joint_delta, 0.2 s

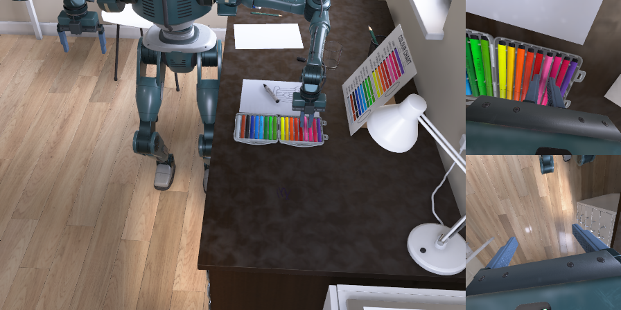R joints 114 51 -88 108 -69 105 -120, 400 -221 1064, -1 -1 -100, 0 100 -1, 110. L joints 54 82 -70 91 85 -74 7, 391 512 780, 0 0 -100, 2 100 0, 17. Torso joints 328. Base. Camera 1757 321 1937, -72 -4 -70, -6 100 1

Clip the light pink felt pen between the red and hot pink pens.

L502502502502501496500510 B500500500
